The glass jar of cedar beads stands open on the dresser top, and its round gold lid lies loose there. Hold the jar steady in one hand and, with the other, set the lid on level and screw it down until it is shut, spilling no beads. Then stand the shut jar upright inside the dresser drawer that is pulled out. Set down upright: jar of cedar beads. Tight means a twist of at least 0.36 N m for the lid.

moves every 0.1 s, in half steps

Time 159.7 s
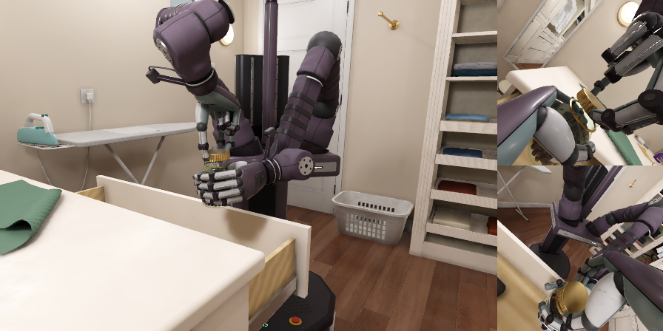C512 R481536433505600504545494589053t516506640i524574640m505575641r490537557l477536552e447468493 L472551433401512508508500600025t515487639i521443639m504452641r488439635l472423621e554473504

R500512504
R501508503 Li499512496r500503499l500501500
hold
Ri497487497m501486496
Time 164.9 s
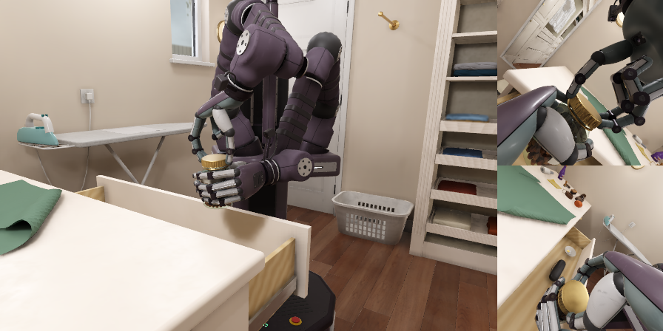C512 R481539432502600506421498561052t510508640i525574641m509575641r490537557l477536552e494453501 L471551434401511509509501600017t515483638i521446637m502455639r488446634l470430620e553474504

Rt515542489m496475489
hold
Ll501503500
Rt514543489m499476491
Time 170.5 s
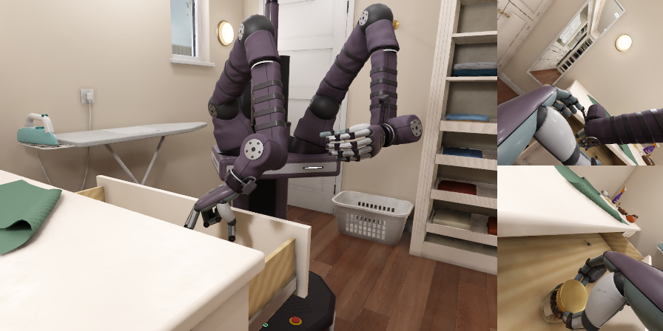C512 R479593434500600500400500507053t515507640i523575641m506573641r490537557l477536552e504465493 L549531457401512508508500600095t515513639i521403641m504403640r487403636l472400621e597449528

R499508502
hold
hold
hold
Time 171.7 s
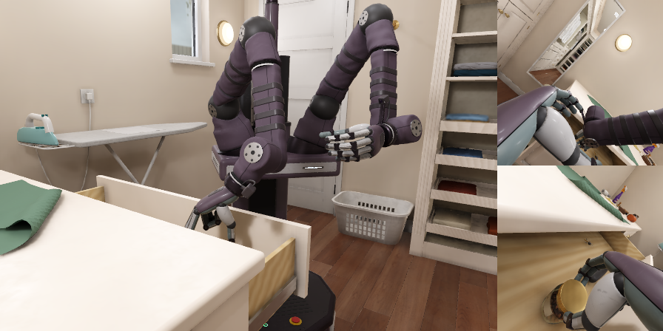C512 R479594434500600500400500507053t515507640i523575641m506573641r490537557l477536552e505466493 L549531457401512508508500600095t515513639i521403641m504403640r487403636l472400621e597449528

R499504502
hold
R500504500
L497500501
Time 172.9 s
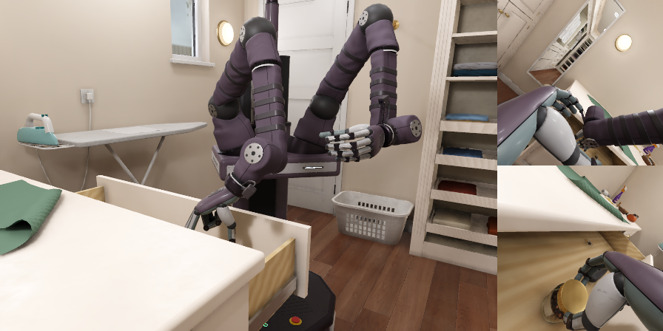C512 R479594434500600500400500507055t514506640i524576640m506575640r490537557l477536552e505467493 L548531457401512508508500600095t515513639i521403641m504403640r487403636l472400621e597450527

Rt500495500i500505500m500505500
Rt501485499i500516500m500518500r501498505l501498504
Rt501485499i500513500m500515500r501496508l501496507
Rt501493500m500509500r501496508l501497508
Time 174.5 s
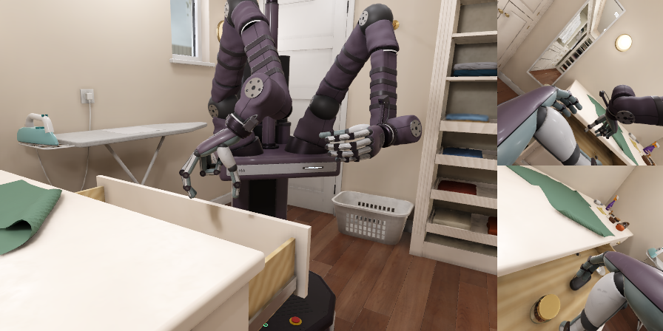C512 R479560435500600500400500507084t515493640i524591641m506592641r491533570l478532562e493446510 L548531457401512508508500600095t515513639i521403641m504403640r487403636l472400621e597450527

R516426565
R516448561
R511466546
R506482526
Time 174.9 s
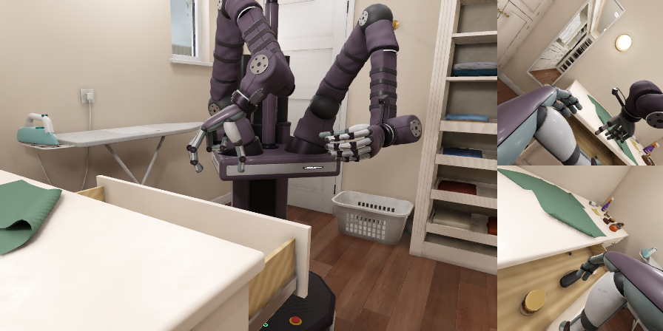C512 R483547447500600500400500507084t515493640i524591641m506592641r491533570l478532562e487439521 L548531457401512508508500600095t515513639i521403641m504403640r487403636l472400621e597450527

hold
hold
R501498503
hold
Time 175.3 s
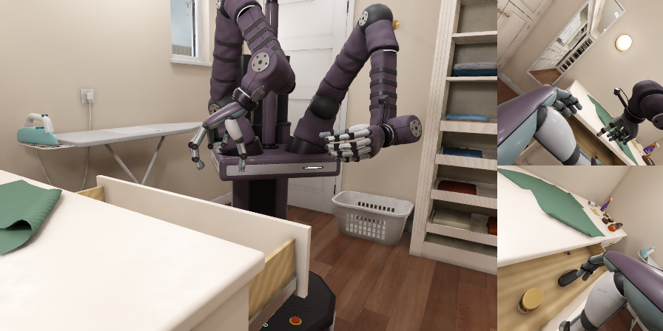C512 R483546448500600500400500507084t515493640i524591641m506592641r491533570l478532562e487438522 L548531457401512508508500600095t515513639i521403641m504403640r487403636l472400621e597450527

hold
hold
hold
hold
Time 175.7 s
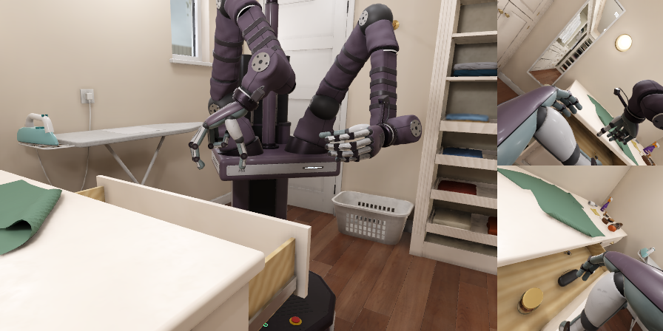C512 R483546448500600500400500507084t515493640i524591641m506592641r491533570l478532562e487438522 L548531457401512508508500600095t515513639i521403641m504403640r487403636l472400621e597450527

hold
hold
hold
hold
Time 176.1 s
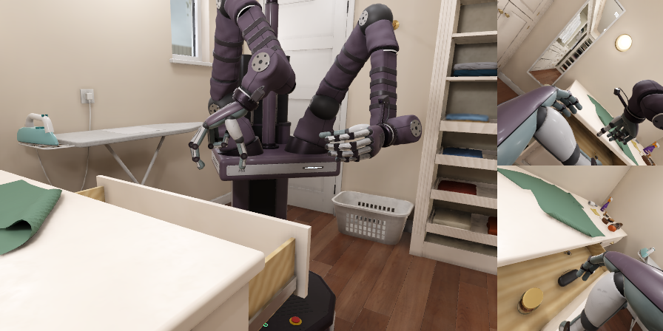C512 R483546448500600500400500507084t515493640i524591641m506592641r491533570l478532562e487438522 L548531457401512508508500600095t515513639i521403641m504403640r487403636l472400621e597450527

hold
hold
hold
hold
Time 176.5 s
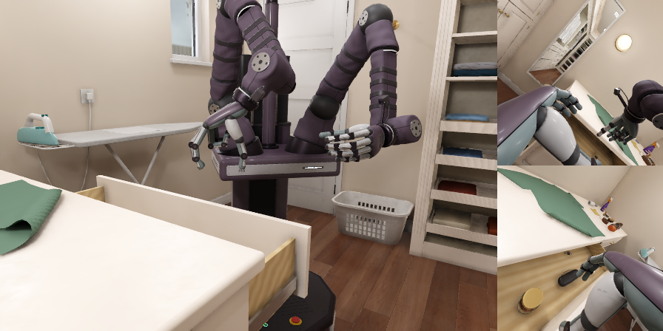C512 R483546448500600500400500507084t515493640i524591641m506592641r491533570l478532562e487438522 L548531457401512508508500600095t515513639i521403641m504403640r487403636l472400621e597450527

done
